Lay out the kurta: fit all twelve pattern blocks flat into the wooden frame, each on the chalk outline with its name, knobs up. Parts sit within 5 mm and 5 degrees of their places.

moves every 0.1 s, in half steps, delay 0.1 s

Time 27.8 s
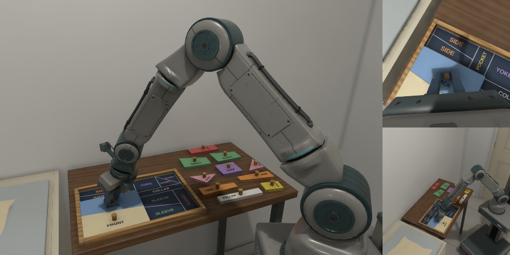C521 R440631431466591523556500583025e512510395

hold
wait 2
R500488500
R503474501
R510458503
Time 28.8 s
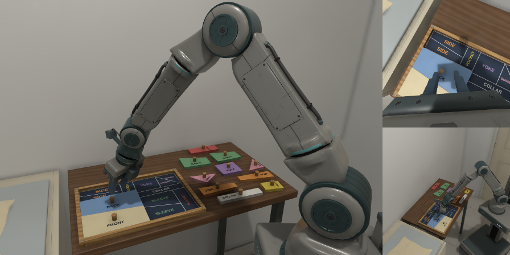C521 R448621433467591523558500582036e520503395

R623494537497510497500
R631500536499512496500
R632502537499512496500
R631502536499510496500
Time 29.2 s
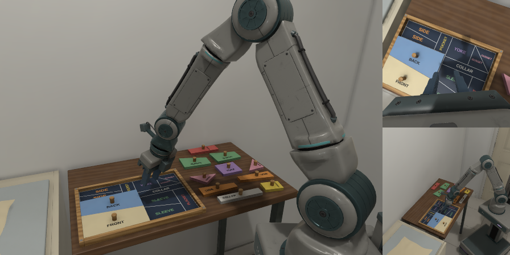C521 R473619441470592524564500577036e534496397

R630502538497510497500
R632500537497512497500
R630502538497512497500
R627506537499510496500
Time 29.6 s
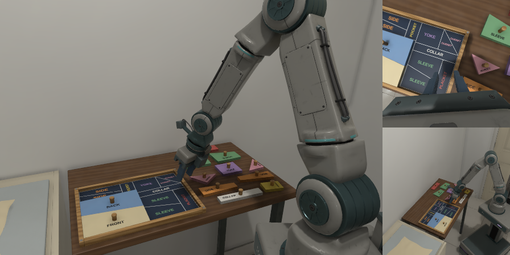C521 R503619449474593524570501571036e554492401

R620514536499510496500
R597524528499508496500
R568530518497506499500
R536528509
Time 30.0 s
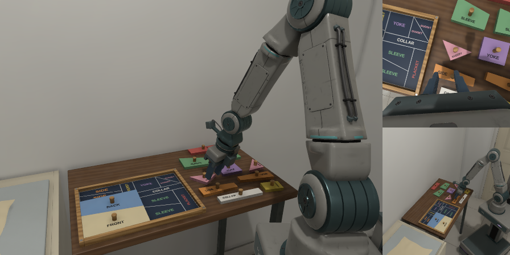C521 R523624455477594524574501567036e565493406

R515520505
hold
hold
R500500500
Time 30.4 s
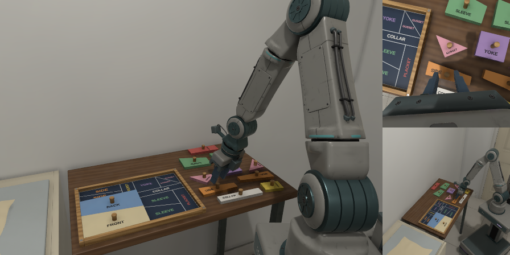C521 R525626455477594524574501567036e565494408

hold
R500502500
R500512500
R500522500501500497500
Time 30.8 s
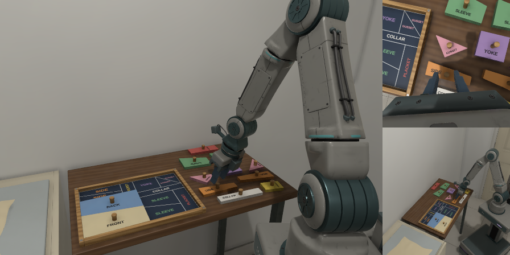C521 R525627455477594524574501567036e564494409

R498526501
R498524501
R500518500
R500510500
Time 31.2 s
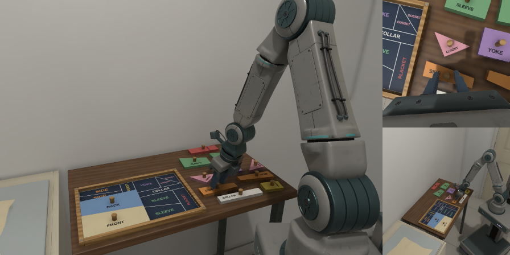C521 R525632456478594525574500567036e559497412

hold
hold
R500500500500500500464
hold
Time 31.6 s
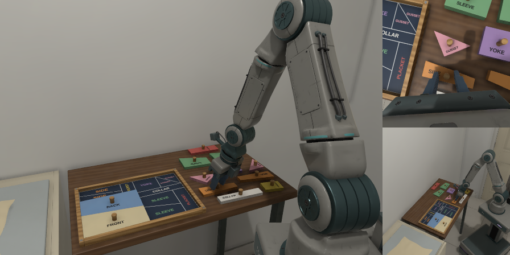C521 R525632456478594525574500567028e559497412

hold
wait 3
R502486499
R500470500
R493450499
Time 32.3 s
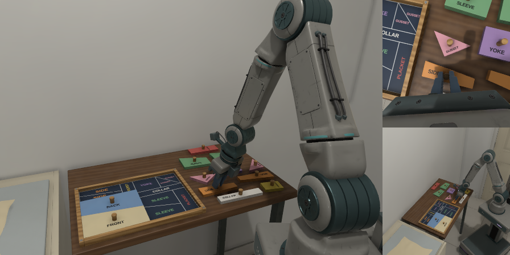C521 R525631456478594525574500567013e561495410

R480440497
R450446494e507482465
R421460491e478492477
R393478487
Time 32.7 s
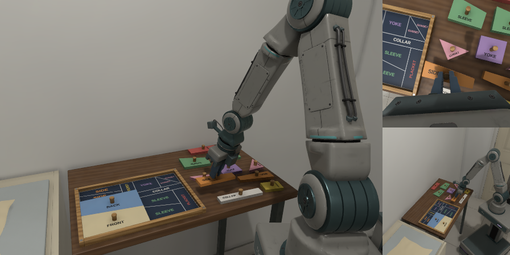C521 R518620455478594525574499567013e562492403

R377492485
R372500483
R373502484
R373500484
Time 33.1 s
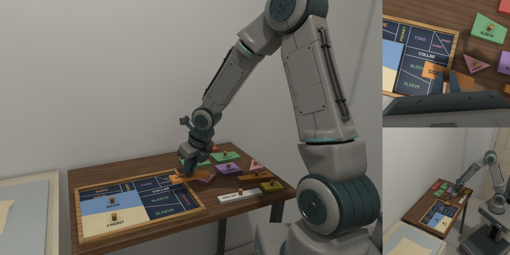C521 R493618452479595525574499567013e545494402

R372500483
R372500483
R375500484e431534506
R375498484
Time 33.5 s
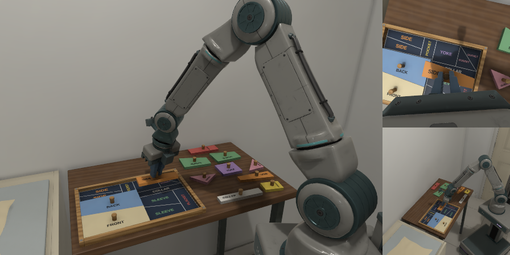C521 R467618448479595525574499567013e530501402

R376500486
R375500484
R382502485
R402508488
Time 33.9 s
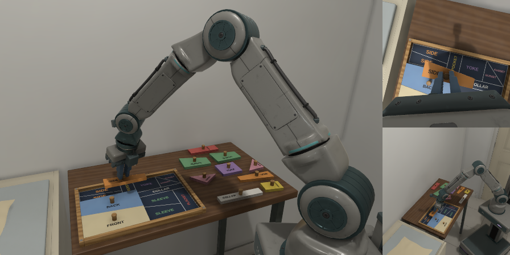C521 R441619445479595525574499567013e515511402

R430516492
R462526496
R484532498
R498532501
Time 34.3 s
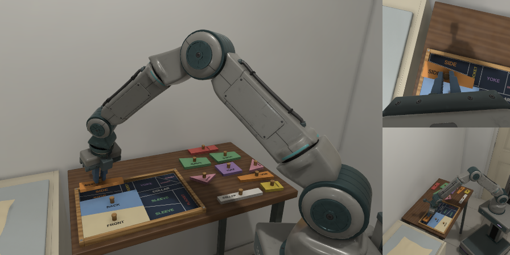C521 R428623443479595525574499567013e508518402

R500524500
hold
R500504500
hold
